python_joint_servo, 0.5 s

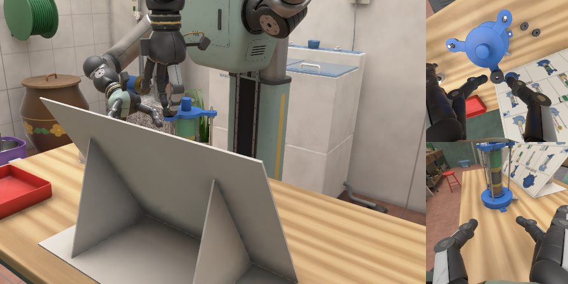R joints 35 38 -53 117 -43 -1 140, 433 92 95, 6 94 -35, 100 -6 0, 70, tips 0 -45 145, 23 101 130, 0 43 147, -23 102 129. L joints -35 139 37 109 -67 33 40, 501 310 216, -1 1 -100, 26 96 0, 34, tips 0 27 145, 23 -102 129, 0 -25 147, -23 -100 131. Torso joints 647. Camera 969 977 438, -62 -70 -35, -75 66 2
right.servo_j([0.613, 0.657, -0.933, 2.036, -0.744, -0.014, 2.439])
right.gripper.move(0.070)
right.move_thumb(0.000, -0.045, 0.145)
right.move_index(0.023, 0.101, 0.130)
right.move_middle(0.000, 0.043, 0.147)
right.move_ring(-0.023, 0.102, 0.129)
left.servo_j([-0.613, 2.434, 0.639, 1.896, -1.174, 0.579, 0.702])
left.gripper.move(0.034)
left.move_thumb(0.000, 0.027, 0.145)
left.move_index(0.023, -0.102, 0.129)
left.move_middle(0.000, -0.025, 0.147)
left.move_ring(-0.023, -0.100, 0.131)
torso.move(0.647)

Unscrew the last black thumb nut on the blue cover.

right.move_index(0.023, 0.103, 0.129)
right.move_ring(-0.023, 0.103, 0.130)
left.servo_j([-0.627, 2.429, 0.636, 1.902, -1.162, 0.561, 0.708])
left.gripper.move(0.009)
left.move_thumb(0.000, 0.019, 0.145)
left.move_index(0.023, -0.103, 0.130)
left.move_middle(0.000, -0.017, 0.147)
left.move_ring(-0.023, -0.103, 0.129)
